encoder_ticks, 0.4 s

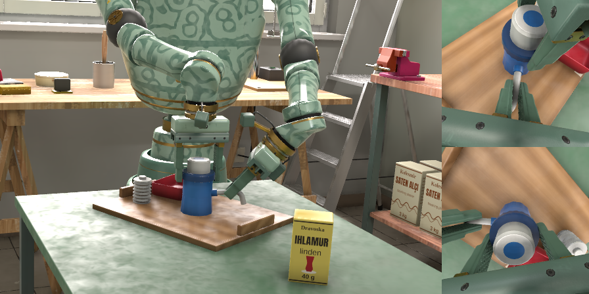R joints 66 -14 -56 34 68 -98 -123, 564 27 87, -1 0 -100, 23 -97 -1, 68. L joints 55 4 -19 34 86 -96 -71, 579 98 61, -9 -64 -77, -99 15 -1, 10. Torso joints 261. Base. Camera 1987 -14 466, -97 6 -22, 5 100 6
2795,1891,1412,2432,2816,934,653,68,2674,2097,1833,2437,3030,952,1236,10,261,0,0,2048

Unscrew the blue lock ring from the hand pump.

2800,1895,1396,2430,2826,946,368,58,2678,2097,1832,2430,3033,943,1230,0,261,0,0,2048
